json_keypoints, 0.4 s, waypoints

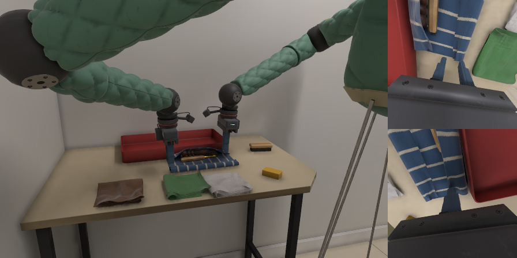R 643 -58 48, 3 6 -100, 88 -47 0, 0. L 686 179 50, 4 -6 -100, -90 43 -7, 30. Base. Camera -55 697 417, 73 -62 -28, -65 -76 0
{"right": {"points": [639.0, -64.8, 168.0, 633.9, -53.0, 48.3, 651.5, -62.4, 48.2]}, "left": {"points": [681.3, 187.2, 169.8, 663.9, 190.3, 48.5, 708.7, 168.7, 51.8]}, "base": [0.0, 0.0, 0.000]}

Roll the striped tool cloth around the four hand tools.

{"right": {"points": [638.9, -64.8, 167.9, 633.8, -52.9, 48.2, 651.4, -62.3, 48.2]}, "left": {"points": [677.8, 179.1, 166.3, 655.9, 189.7, 46.2, 700.8, 168.1, 46.4]}, "base": [-0.1, 0.0, 0.000]}
